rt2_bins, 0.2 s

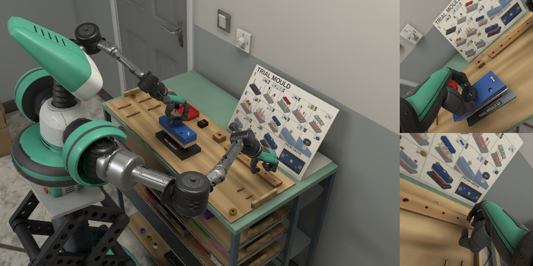R 584 -369 60, 0 0 -100, 97 -26 0, 11, tips 17 28 106, 17 65 107, 6 43 74, -10 40 66, -22 39 59. L 467 -1 137, 1 1 -100, -100 9 -1, 38, tips 15 -18 124, 24 -71 125, 6 -72 125, -10 -42 56, -22 -42 51. Base. Camera -306 -1141 1121, 49 63 -61, 79 -61 0

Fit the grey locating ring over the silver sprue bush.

0 128 128 128 128 128 128 225 128 128 128 128 128 128 128 128 128 128 128 128 128 128 128 129 128 124 128 128 128 192 128 128 128 128 128 128 128 128 128 128 128 128 128 128 128 128 128 128
